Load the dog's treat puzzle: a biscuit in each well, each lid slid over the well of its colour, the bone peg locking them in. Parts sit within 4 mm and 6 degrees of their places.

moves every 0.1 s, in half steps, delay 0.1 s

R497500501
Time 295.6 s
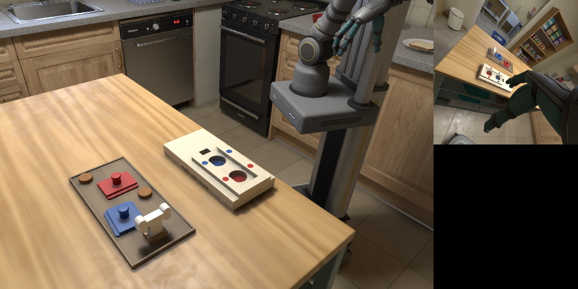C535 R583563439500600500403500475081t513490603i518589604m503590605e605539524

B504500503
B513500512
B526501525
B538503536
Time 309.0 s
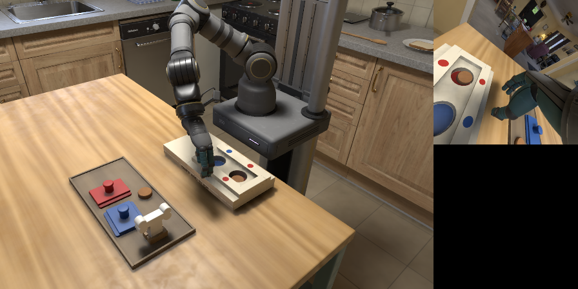C535 R493622404501600498531498405042t513512605i518567605m503567606e484563507

R375520477499508502500
R383524478499508502500
R399528483
R422530488500506500500
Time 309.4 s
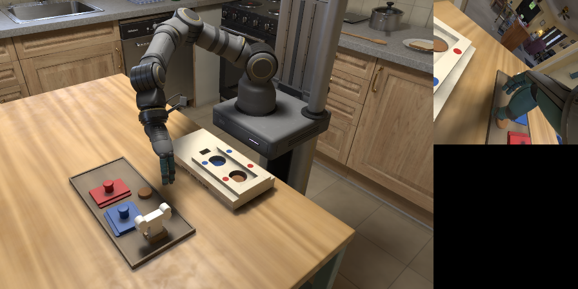C535 R473625401501600498527498404042t513512605i518567605m503567606e480571502

R448526492
R472518495
R488508498499502502500
hold
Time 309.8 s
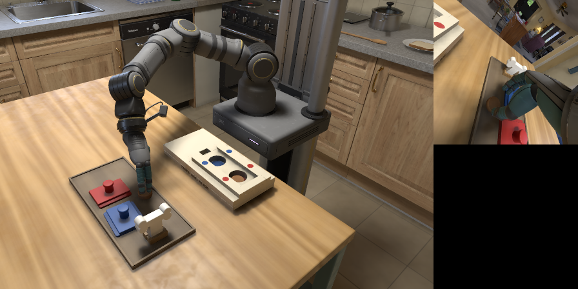C535 R462629399501600498524498403042t513512605i518567605m503567606e478577498

hold
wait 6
R502500501
hold
hold
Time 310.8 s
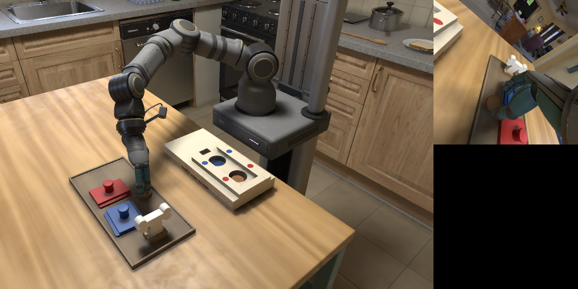C535 R462629399500600498524498403042t513512605i518567605m503567606e478577498

hold
R499514502
R501526503
R501534503
R500532500t500504500i500497500m500497500
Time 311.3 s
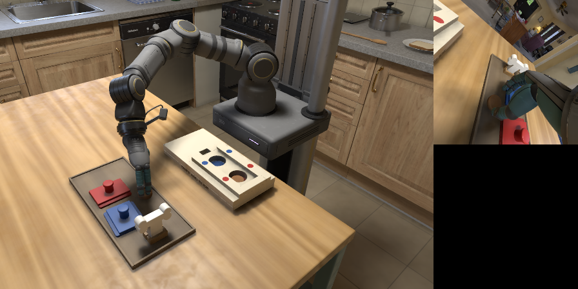C535 R462631399500600498524498403042t513512605i518567605m503567606e478577499

R500524500t500506500i500495500m500494500
R500518500i500495500
Rt500505500i500495500m500494500
Rt500504500i500495500m500494500
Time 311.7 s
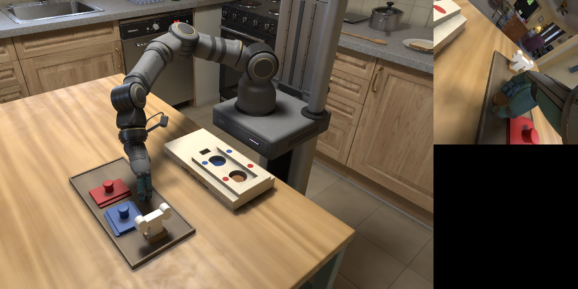C535 R462636399500600498524498403033t513517605i518563605m503562606e477579498

Rt500504500i500495500m500494500
Rt500499500i500495500m500499499
Rt500504499i500498499m500498499
Rt501510498i500496499m500497499
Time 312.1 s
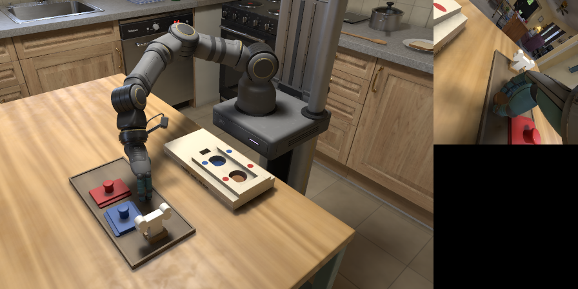C535 R462636399500600498524498403028t513518605i518558606m503558606e477579498

Rt501515497i499495499m500496499
Rt501511498i499495499
R503486503i499494499m500495499
R507464504t500510498
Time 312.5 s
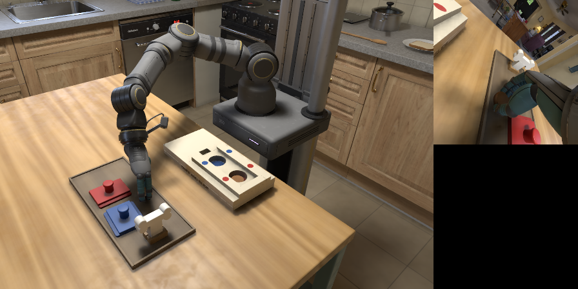C535 R462636399500600498524498403026t513520605i518558606m503559606e477579498

R527446519
R559442540500502500500
R593448559
R612460571t500512497i500493498m501495498
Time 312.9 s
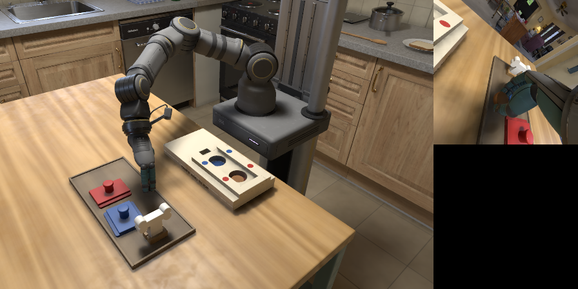C535 R466630401500600498523498403026t513519605i517558606m503558606e478574502

R622470579501502498500t500513497i500492498m501494498
R625480582t501514497
R623488581e552440575
R618496577501502498500e552448567
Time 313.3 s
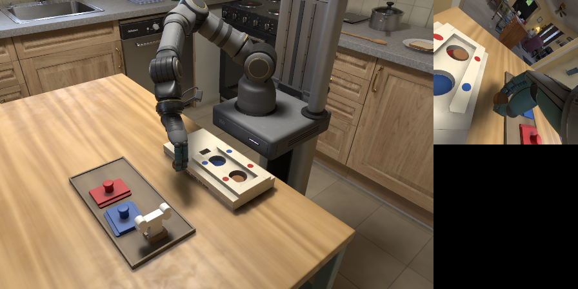C535 R484624413500600498522498402026t513520605i518557605m504558606e484561515

R601504566t501514496
R577512549
R549514532
R524512516
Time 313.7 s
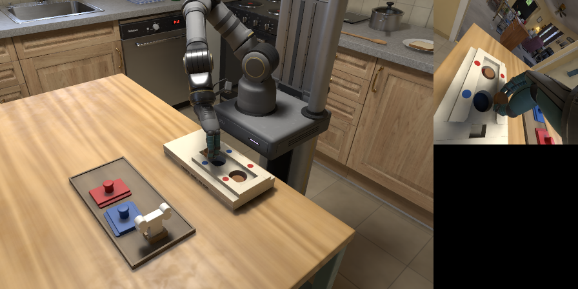C535 R502624424500600498521498402025t513520604i518557605m504558606e493554525

Rt500512497i500493498
Rt500510498i500495498m500495498
hold
Ri499495499
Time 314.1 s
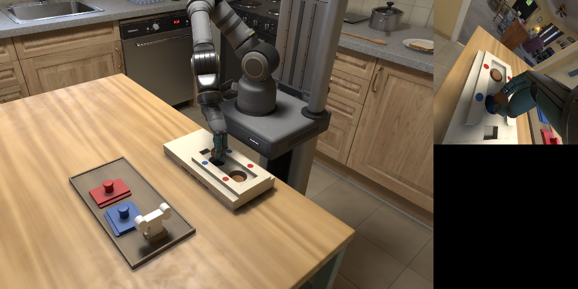C535 R505625426500600498521498402026t513519604i518557605m504558606e494552526

hold
hold
hold
hold
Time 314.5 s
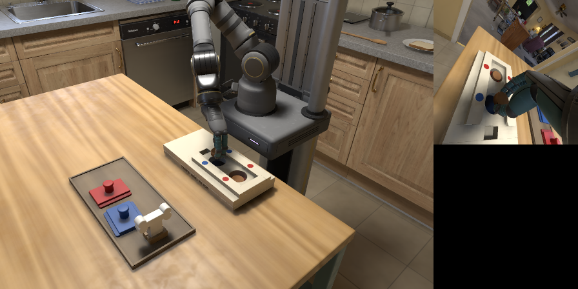C535 R505625426501600498521498402026t513519604i518558605m503558605e494553526

hold
R500508500
R500516500
R500524500
R498524499t500508498i500496499m500497499
